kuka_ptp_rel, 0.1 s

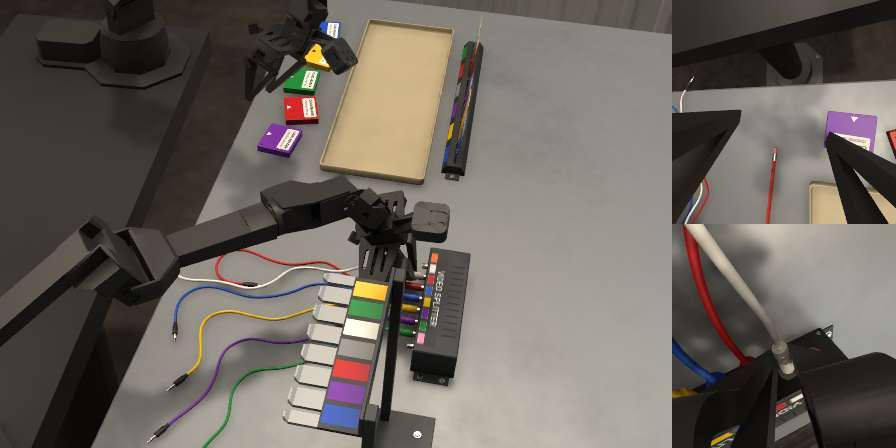R joints 36 59 32 -10 57 48, 640 -88 882, 50 19 -84, 8 96 26, 10. L joints 34 24 70 24 98 12, 377 162 1004, -39 -22 -89, 31 89 -35, 66. Camera 614 -982 1818, -7 72 -69, 99 12 2

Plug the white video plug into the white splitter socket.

R: PTP_REL {A1 0.00, A2 0.00, A3 0.00, A4 0.00, A5 -0.01, A6 0.23}
R: GRIP(0.0)
